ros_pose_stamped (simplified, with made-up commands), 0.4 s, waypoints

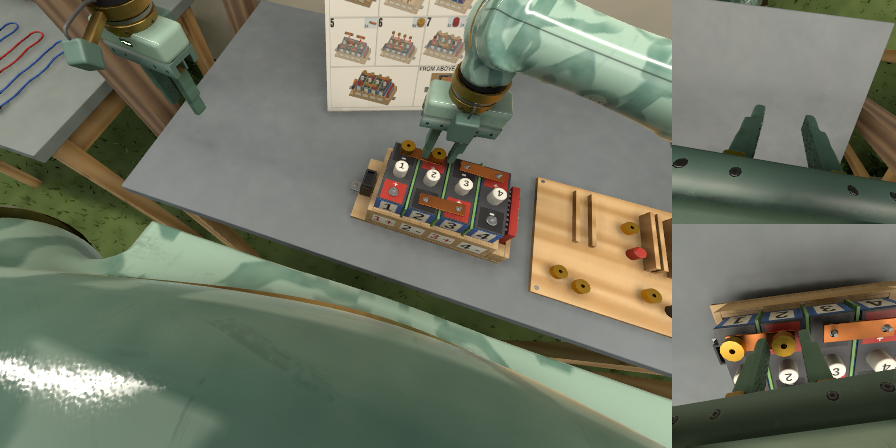R 458 -60 112, 0 0 -100, 9 -100 0, 34. L 373 368 174, 0 0 -100, 13 99 0, 42. Base. Head 19 68. Camera 118 19 498, 36 12 -92, 32 -95 0
right_pose: {position: {x: 0.4584, y: -0.0599, z: 0.1121}, orientation: {x: 0.999, y: 0.047, z: -0.001, w: 0.001}}
right_gripper: {position: 0.0337}
left_pose: {position: {x: 0.3725, y: 0.3681, z: 0.1744}, orientation: {x: 0.067, y: 0.998, z: 0.001, w: 0.001}}
left_gripper: {position: 0.0424}
base: {forward: 0.0000, left: 0.0000, turn_left: 0.000}
head: {pan: 0.329, tilt: 1.179}

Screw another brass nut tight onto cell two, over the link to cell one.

right_pose: {position: {x: 0.4586, y: -0.0596, z: 0.1120}, orientation: {x: 0.995, y: 0.095, z: -0.001, w: 0.001}}
right_gripper: {position: 0.0000}
left_pose: {position: {x: 0.3731, y: 0.3685, z: 0.1747}, orientation: {x: 0.069, y: 0.998, z: -0.001, w: 0.003}}
